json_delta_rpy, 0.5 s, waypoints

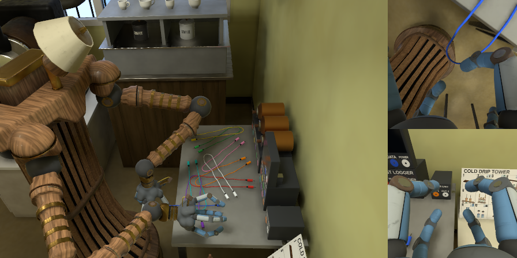R 731 -88 206, 93 32 -18, 11 -71 -69, 76, tips 0 -48 179, 47 0 179, 0 48 179, -48 0 179. L 364 -6 21, 1 0 -100, 100 1 1, 46, tips 0 33 163, 144 0 159, 0 -33 163, -146 0 158. Base. Camera 921 -841 1328, -27 72 -64, 95 32 -5

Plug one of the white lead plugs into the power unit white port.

{"right": {"position": {"x": -0.6, "y": -0.7, "z": 0.1}, "thumb": {"thumb_x": 0.0, "thumb_y": -0.4, "thumb_z": 0.6}, "index": {"index_x": 1.0, "index_y": 0.0, "index_z": 0.7}, "middle": {"middle_x": 0.0, "middle_y": 0.0, "middle_z": -0.7}, "ring": {"ring_x": -0.4, "ring_y": 0.0, "ring_z": 0.3}}, "left": {"position": {"x": 0.0, "y": 0.0, "z": 32.0}, "grip": 0.22, "thumb": {"thumb_x": 0.0, "thumb_y": -1.4, "thumb_z": -0.2}, "index": {"index_x": 1.5, "index_y": 0.0, "index_z": -1.6}, "middle": {"middle_x": 0.2, "middle_y": 0.2, "middle_z": 0.2}, "ring": {"ring_x": -0.7, "ring_y": 0.0, "ring_z": -0.5}}, "base": {"forward": -0.2, "left": 0.6, "turn_left": 0.0}}
